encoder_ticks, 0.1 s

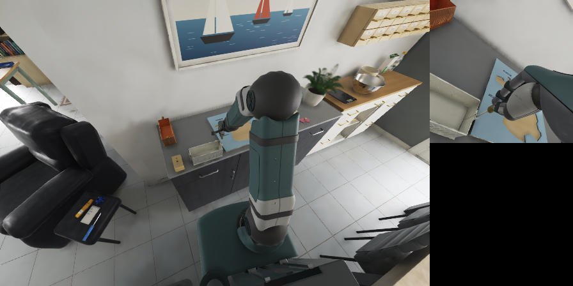R joints 2 24 123 -4 0, 570 -3 159, 1 0 -100, 100 -3 1, 0, tips 15 44 123, 21 52 125, 4 52 124. Torso joints 804. Base. Head -12 52. Camera 13 157 810, 61 -13 -78, -21 -98 0
2071,2319,3449,2000,2047,0,15,44,123,21,52,125,4,52,124,804,0,0,2048,1913,2635

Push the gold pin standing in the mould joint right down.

2071,2343,3454,1973,2048,0,18,66,113,19,35,117,4,45,121,804,0,0,2048,1913,2635
